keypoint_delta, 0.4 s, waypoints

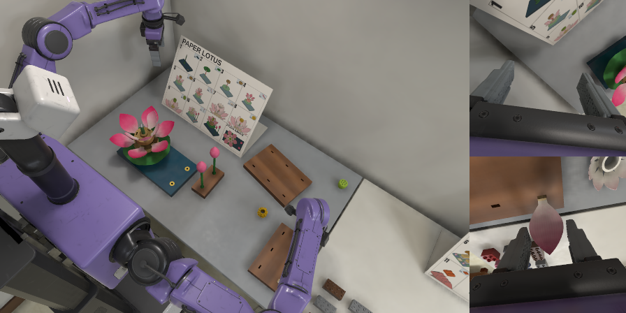R 320 1016 296, 24 95 -19, 60 0 80, 53. L -219 827 938, 0 100 0, 0 0 -100, 94. Base. Camera 1085, 6 85 52, 100 -7 0

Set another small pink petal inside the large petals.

R500500500511500513490500486 L500500500 B500500500
